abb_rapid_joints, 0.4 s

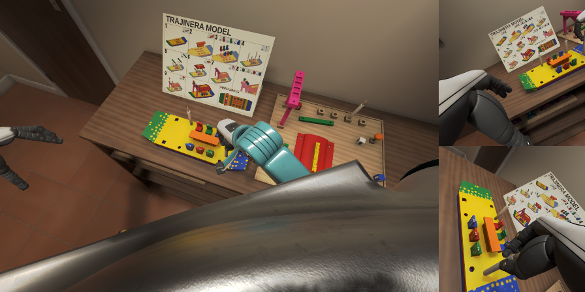R joints -7 12 -29 130 -10 -80 25, 343 -119 151, 4 0 -100, 99 11 4, 4, tips 16 37 124, 21 56 125, 4 56 126. L joints 2 53 8 113 83 -77 -11, 375 327 263, -16 -25 -96, -84 54 0, 96, tips 15 12 123, 21 -106 124, 4 -106 125. Torso joints 464. Base. Head -17 63. Camera 87 -18 680, 43 -13 -89, -30 -96 0
T_ROB_R: MoveAbsJ [-6.7,12.1,-29.0,129.5,-10.4,-80.3,25.0], vmax, fine, tool0;
T_ROB_R: g_MoveTo 3.9;
T_ROB_R: Set_thumb [16.2,37.3,124.3];
T_ROB_R: Set_index [21.5,56.2,125.4];
T_ROB_R: Set_middle [4.3,56.1,125.6];
T_ROB_L: MoveAbsJ [1.6,53.5,8.3,112.6,82.8,-77.4,-11.5], vmax, fine, tool0;
T_ROB_L: g_MoveTo 96.0;
T_ROB_L: Set_thumb [15.2,12.0,123.1];
T_ROB_L: Set_index [21.2,-105.7,124.2];
T_ROB_L: Set_middle [4.1,-106.2,125.3];
Set_torso [463.8];
Set_base [0.0,0.0,0.0];
Set_head [-17.2,63.0];

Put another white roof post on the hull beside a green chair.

T_ROB_R: MoveAbsJ [-5.0,12.8,-34.4,124.4,-13.0,-77.0,29.9], vmax, fine, tool0;
T_ROB_R: g_MoveTo 0.0;
T_ROB_R: Set_thumb [13.7,42.1,122.7];
T_ROB_R: Set_index [21.5,56.0,125.3];
T_ROB_R: Set_middle [4.6,51.6,123.6];
T_ROB_L: MoveAbsJ [1.5,53.4,8.4,112.5,82.9,-77.4,-11.6], vmax, fine, tool0;
Set_base [-0.2,-0.2,0.0];
Set_head [-17.1,62.8];
